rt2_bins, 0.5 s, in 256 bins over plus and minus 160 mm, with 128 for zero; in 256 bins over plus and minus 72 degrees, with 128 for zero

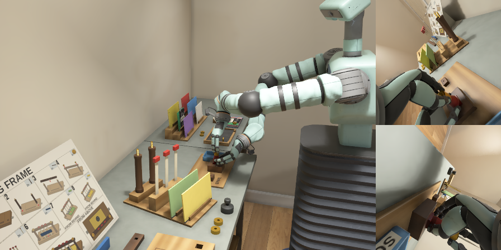R 490 129 50, 87 18 -46, -20 98 1, 19, tips 13 22 104, 17 54 106, 2 53 107. L 500 132 100, 0 0 -100, 1 -100 0, 13, tips 18 -25 106, 17 -51 107, 2 -49 107. Base. Camera 202 1492 695, 28 -90 -33, -96 -30 0

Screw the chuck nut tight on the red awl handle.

0 128 128 128 128 128 128 243 128 128 128 128 128 128 128 128 128 126 128 127 128 128 179 193 131 140 131 128 118 131 127 119 130 128 128 128
